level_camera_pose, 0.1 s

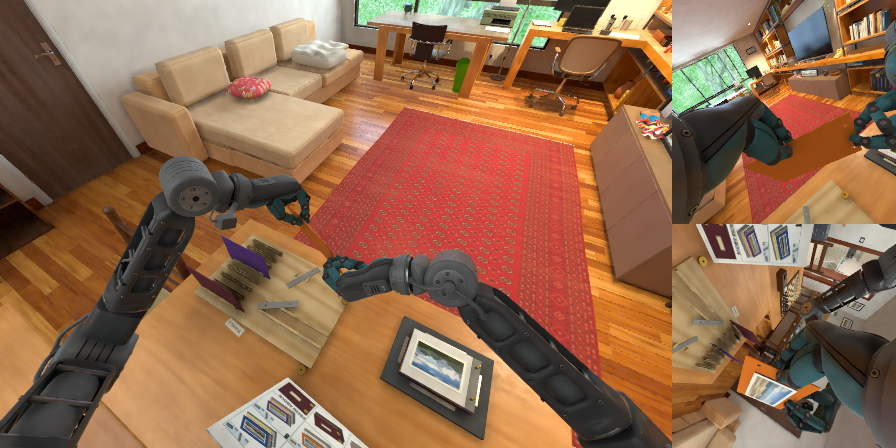R 1 443 285, -51 34 79, -78 20 -59, 0, tips 15 40 124, 24 52 125, 6 53 125, -10 40 63. L -75 400 371, 34 94 7, -69 30 -66, 0, tips 15 -40 124, 24 -51 125, 6 -53 125, -10 -43 56. Base. Camera 818, 0 75 66, 100 0 0
R500611321449534579422520441000t500500500i500500500m500500500r500500500 L481600343534594507431530434000t500500500i500500500m500500500r500500500 B500500500

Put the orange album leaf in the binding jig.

Rt502517494i498492497m499494497r500500498 Lt501499500i500500499r500501501
